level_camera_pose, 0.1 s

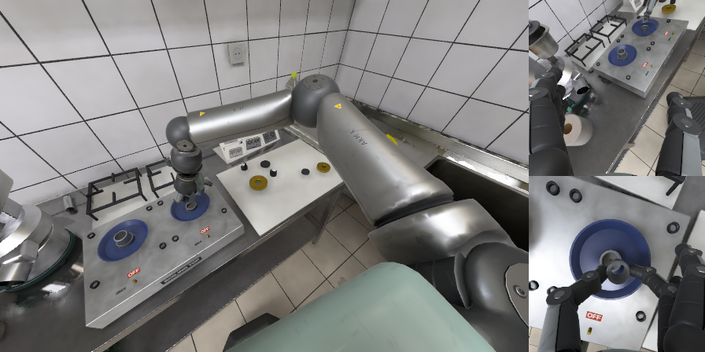R -267 500 402, -30 93 23, 52 -4 85, 21, tips 0 -19 144, 23 78 145, 0 20 146, -23 80 145. L -526 315 -64, 13 51 85, 90 30 -32, 126, tips 0 76 145, 23 -74 147, 0 -74 147, -23 -74 147. Base. Head -24 45. Camera 1474, 0 71 71, 100 0 0
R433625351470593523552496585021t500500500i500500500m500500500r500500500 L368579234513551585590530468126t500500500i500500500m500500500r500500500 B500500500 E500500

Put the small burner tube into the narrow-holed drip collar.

R430627349469592522550496587006t500529485m500455471r500501499
